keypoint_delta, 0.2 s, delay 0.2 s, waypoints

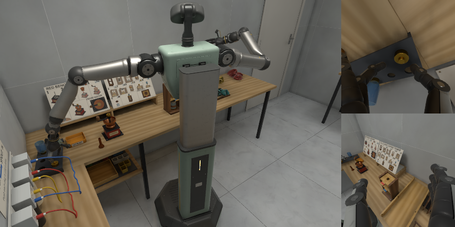R 266 429 1720, -91 34 24, 24 -6 97, 126, tips 0 -75 145, 23 74 147, 0 74 147, -23 74 147. L -750 895 981, -27 96 4, -12 1 -99, 49, tips 0 34 144, 23 -101 131, 0 -33 146, -23 -100 132. Base. Camera 997, -2 52 85, 100 3 0

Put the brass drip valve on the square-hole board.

R500500500500500500500500500i500500500m500500500r500500500 L487535494501499505500499496t500498500i500498498m500503500r500497497 B500500500
